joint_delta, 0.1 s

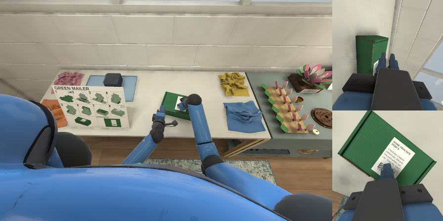R joints -23 16 88 5 -76 -23, 576 22 90, 38 26 -89, 70 -71 9, 0. L joints -26 -19 112 -53 -38 145, 499 133 139, 94 9 -34, 34 -1 94, 12. Torso joints 687. Base. Head 13 60. Camera 94 15 837, 49 12 -86, 23 -97 0

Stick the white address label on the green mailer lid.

R502502508501487500500 L511497510517504480500 B500500500 E499500
